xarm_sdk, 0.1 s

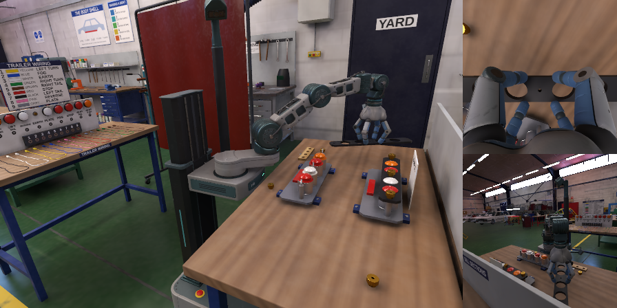R 589 425 106, 0 0 -100, 95 -32 0, 70, tips 0 -44 156, 45 0 156, 0 45 157, -45 0 157. Base. Camera 624 -943 524, -48 81 -35, 87 48 -7
arm.set_servo_cartesian([589.0, 425.3, 105.5, 179.9, -0.1, 71.1])
arm.set_gripper_position(373)
arm.move_thumb(0.0, -44.4, 155.8)
arm.move_index(44.7, 0.0, 156.4)
arm.move_middle(0.0, 45.0, 156.6)
arm.move_ring(-45.4, 0.0, 156.5)
base.move(0.0, 0.0, 0.0)

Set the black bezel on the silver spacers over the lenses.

arm.set_servo_cartesian([571.9, 391.9, 129.2, 179.9, -0.1, 77.4])
arm.set_gripper_position(294)
arm.move_thumb(0.0, -6.8, 139.9)
arm.move_index(-10.2, 0.0, 125.2)
arm.move_middle(0.0, -10.1, 125.3)
arm.move_ring(9.8, 0.0, 125.4)
